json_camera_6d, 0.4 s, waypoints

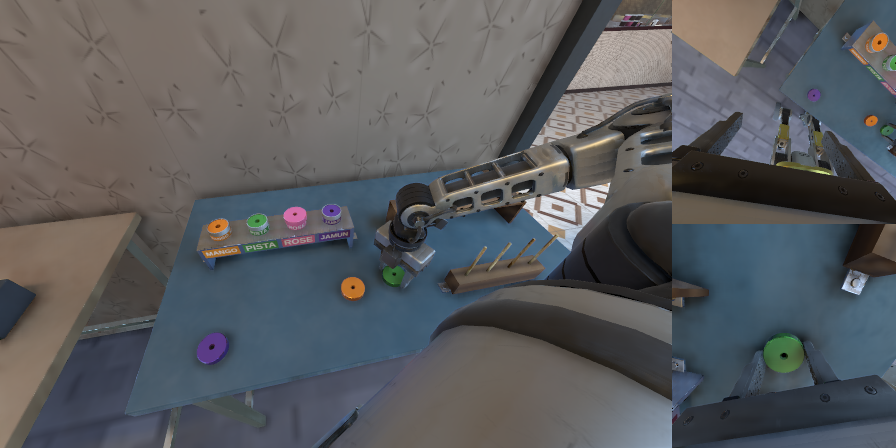R 135 115 555, 0 70 72, 66 54 -53, 52. L -336 48 152, 0 70 72, 82 -41 40, 110. Base. Head -35 46. Camera 494, 0 -70 -72
{"right": {"position": [0.135, 0.115, 0.555], "rotation": [0.755, -0.470, 0.458, 0.656, 0.540, -0.528], "gripper": 0.052}, "left": {"position": [-0.336, 0.048, 0.152], "rotation": [-0.575, -0.587, 0.570, 0.818, -0.413, 0.400], "gripper": 0.110}, "base": [0.000, 0.000, 0.000], "head": [-0.612, 0.801]}

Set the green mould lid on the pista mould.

{"right": {"position": [0.135, 0.107, 0.546], "rotation": [0.755, -0.469, 0.458, 0.656, 0.541, -0.527], "gripper": 0.042}, "left": {"position": [-0.336, 0.048, 0.152], "rotation": [-0.576, -0.587, 0.570, 0.818, -0.413, 0.400], "gripper": 0.110}, "base": [0.000, 0.000, 0.000], "head": [-0.612, 0.800]}
